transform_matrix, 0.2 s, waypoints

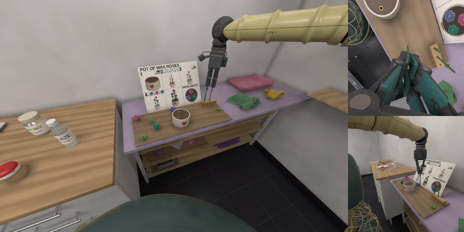R 745 -28 242, 0 0 -100, 99 -14 0, 5. Camera 131 20 528, 72 18 -67, 25 -97 0
matrix: 0.141 0.990 -0.002 0.745 0.990 -0.141 0.001 -0.028 0.001 -0.002 -1.000 0.242; gripper: 0.005

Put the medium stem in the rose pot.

matrix: 0.141 0.990 -0.010 0.702 0.990 -0.141 0.005 0.007 0.004 -0.010 -1.000 0.239; gripper: 0.000
